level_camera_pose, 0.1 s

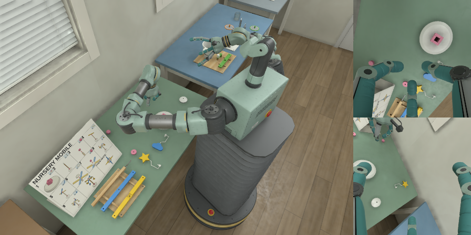R 121 848 1129, -89 45 1, -11 -25 96, 142, tips 0 -82 147, 71 41 147, -71 41 147. L -154 1039 937, -13 98 14, 92 7 39, 36, tips 0 27 145, 22 -13 144, -22 -13 144. Base. Camera 1298, 0 79 62, 100 0 0
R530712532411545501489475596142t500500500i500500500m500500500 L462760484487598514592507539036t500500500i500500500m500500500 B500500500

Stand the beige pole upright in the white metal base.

R530712532411545502489475596142 L448762474473594522590516541033t500502501i502499502m498499502
